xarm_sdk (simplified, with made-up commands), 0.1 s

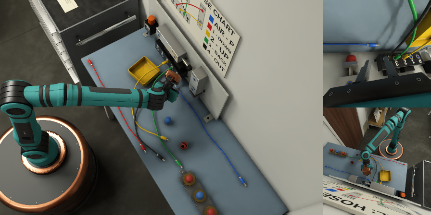R 733 -364 87, 71 16 -68, -22 97 0, 38. Camera 160 -844 1600, 28 27 -92, 72 -69 2
arm.set_servo_cartesian([732.6, -364.3, 87.3, -179.8, 47.0, -166.9])
arm.set_gripper_position(296)

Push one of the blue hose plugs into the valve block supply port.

arm.set_servo_cartesian([726.7, -383.2, 71.6, -180.0, 46.4, -156.5])
